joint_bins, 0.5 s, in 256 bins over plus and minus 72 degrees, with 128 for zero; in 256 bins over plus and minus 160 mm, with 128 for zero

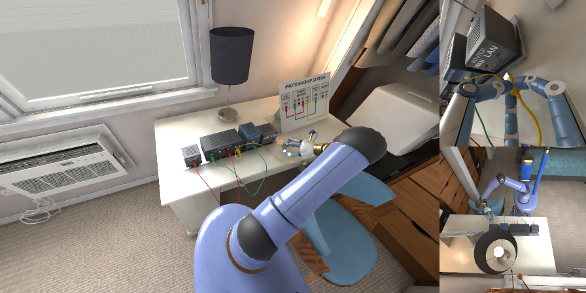R joints 76 49 5 89 58 73 43, 406 -393 46, 76 42 -51, -43 -27 -86, 8, tips 0 -9 141, 13 3 143, -13 4 143. Torso joints 407. Base. Camera 14 125 654, 63 -22 -75, -33 -95 0

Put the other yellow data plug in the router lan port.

134 114 136 165 166 103 109 0 128 128 128 128 128 128 128 128 128 128 128 128 128
